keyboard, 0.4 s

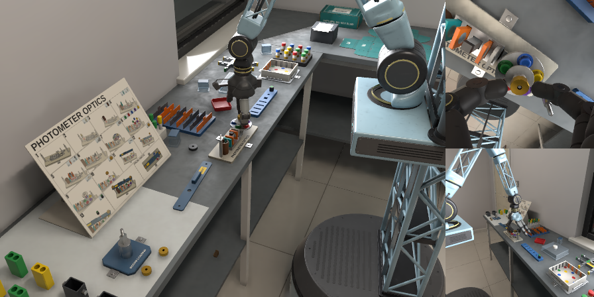R 57 819 1353, 0 100 0, -12 0 99, 31, tips 0 -28 158, 30 122 159, 0 26 160, -30 124 157. Base. Camera 888, -1 58 82, 100 1 0

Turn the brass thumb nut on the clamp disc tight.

> a2 s1 q12 z5 thumb 0 -2 0 middle 0 3 0
